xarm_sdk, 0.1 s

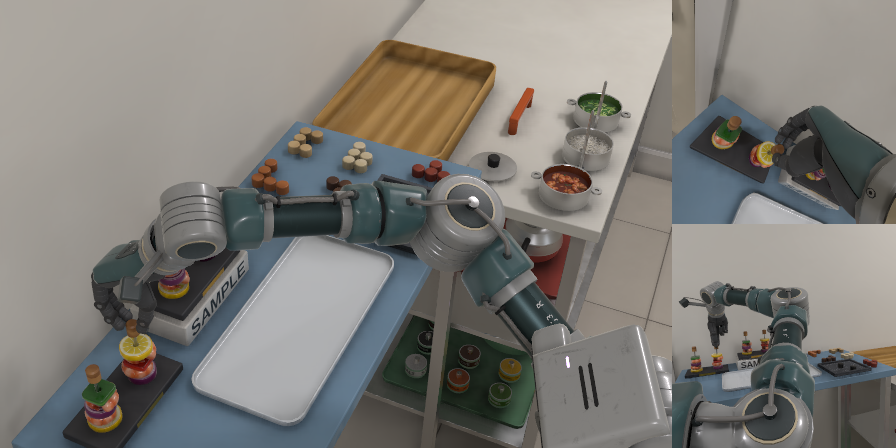R 678 1 122, 1 0 -100, 99 15 1, 14, tips 15 31 125, 24 60 125, 6 60 125, -10 41 58, -21 40 52. Base. Camera 27 513 957, 42 -64 -65, -83 -55 0
arm.set_servo_cartesian([677.6, 0.7, 121.7, 179.4, -0.1, 98.7])
arm.set_gripper_position(122)
arm.move_thumb(15.3, 31.2, 125.0)
arm.move_index(24.0, 59.9, 125.1)
arm.move_middle(6.5, 60.0, 125.1)
arm.move_ring(-9.5, 40.9, 57.9)
arm.move_little(-21.4, 40.4, 52.4)
base.move(0.0, 0.0, 0.0)

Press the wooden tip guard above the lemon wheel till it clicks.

arm.set_servo_cartesian([673.9, 0.0, 141.1, 179.5, 0.0, 98.7])
arm.set_gripper_position(201)
arm.move_thumb(15.3, 26.2, 125.0)
arm.move_index(24.0, 65.9, 125.1)
arm.move_middle(6.5, 66.0, 125.1)
arm.move_ring(-9.5, 40.9, 58.9)
arm.move_little(-21.4, 39.4, 53.4)
